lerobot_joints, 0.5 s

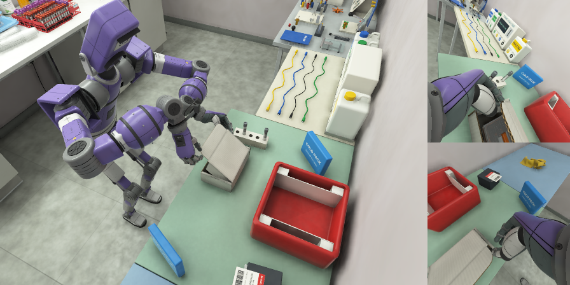R joints 135 40 -87 104 -99 95 -39, 557 -110 194, 20 50 -84, 37 -83 -41, 14, tips 15 32 125, 21 61 126, 4 62 125, -13 61 121. L joints 96 37 -77 121 11 -98 172, 595 95 114, 81 -42 -41, -34 -91 26, 1, tips 15 -39 123, 21 -53 124, 4 -56 125, -13 -59 121. Torso joints 375. Base. Camera 872 -670 993, -27 59 -76, 91 42 0
{"right_j1.pos": 134.8, "right_j2.pos": 39.9, "right_j3.pos": -86.9, "right_j4.pos": 104.2, "right_j5.pos": -98.8, "right_j6.pos": 94.9, "right_j7.pos": -39.1, "right_grip.pos": 15, "right_thumb_x.pos": 14.7, "right_thumb_y.pos": 32.4, "right_thumb_z.pos": 124.7, "right_index_x.pos": 20.8, "right_index_y.pos": 61.3, "right_index_z.pos": 125.8, "right_middle_x.pos": 4.5, "right_middle_y.pos": 61.6, "right_middle_z.pos": 125.2, "right_ring_x.pos": -12.5, "right_ring_y.pos": 61.4, "right_ring_z.pos": 121.3, "left_j1.pos": 96.3, "left_j2.pos": 37.3, "left_j3.pos": -76.6, "left_j4.pos": 121.4, "left_j5.pos": 11.2, "left_j6.pos": -98.0, "left_j7.pos": 172.4, "left_grip.pos": 1, "left_thumb_x.pos": 15.2, "left_thumb_y.pos": -38.6, "left_thumb_z.pos": 123.5, "left_index_x.pos": 21.0, "left_index_y.pos": -52.6, "left_index_z.pos": 124.3, "left_middle_x.pos": 4.0, "left_middle_y.pos": -56.3, "left_middle_z.pos": 124.5, "left_ring_x.pos": -12.9, "left_ring_y.pos": -58.6, "left_ring_z.pos": 120.8, "t1.pos": 375.3, "forward.pos": 0.0, "left.pos": 0.0, "turn_left.pos": 0.0}

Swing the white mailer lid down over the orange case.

{"right_j1.pos": 136.7, "right_j2.pos": 20.5, "right_j3.pos": -89.8, "right_j4.pos": 75.2, "right_j5.pos": -81.3, "right_j6.pos": 103.9, "right_j7.pos": -55.0, "right_grip.pos": 14, "right_thumb_x.pos": 14.8, "right_thumb_y.pos": 32.4, "right_thumb_z.pos": 124.7, "right_index_x.pos": 20.8, "right_index_y.pos": 61.3, "right_index_z.pos": 125.8, "right_middle_x.pos": 4.5, "right_middle_y.pos": 61.6, "right_middle_z.pos": 125.2, "right_ring_x.pos": -12.5, "right_ring_y.pos": 61.2, "right_ring_z.pos": 121.1, "left_j1.pos": 96.1, "left_j2.pos": 37.4, "left_j3.pos": -76.7, "left_j4.pos": 121.2, "left_j5.pos": 11.2, "left_j6.pos": -97.5, "left_j7.pos": 172.4, "left_grip.pos": 0, "left_thumb_x.pos": 16.9, "left_thumb_y.pos": -52.2, "left_thumb_z.pos": 118.6, "left_index_x.pos": 20.7, "left_index_y.pos": -48.5, "left_index_z.pos": 122.9, "left_middle_x.pos": 4.3, "left_middle_y.pos": -49.7, "left_middle_z.pos": 121.2, "left_ring_x.pos": -12.9, "left_ring_y.pos": -58.5, "left_ring_z.pos": 120.7, "t1.pos": 376.6, "forward.pos": 0.0, "left.pos": -0.2, "turn_left.pos": 0.0}
